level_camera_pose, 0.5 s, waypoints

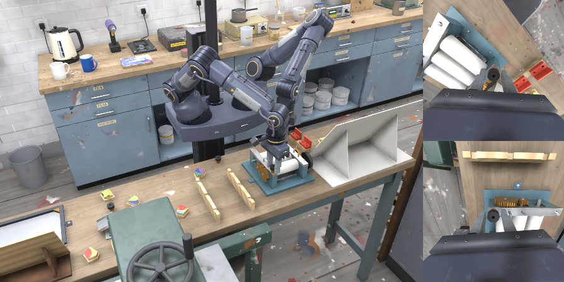R 195 852 1051, 0 100 0, -48 0 88, 35. L 263 851 1247, 0 100 0, 48 0 88, 35. Base. Camera 964, -3 57 82, 100 5 0
R549713513500600500452500588035 L566713562500600500548500588035 B500500500

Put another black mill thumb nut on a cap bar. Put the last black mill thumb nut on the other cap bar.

R538707511499600500446499584038 L557707562500600500535500594037
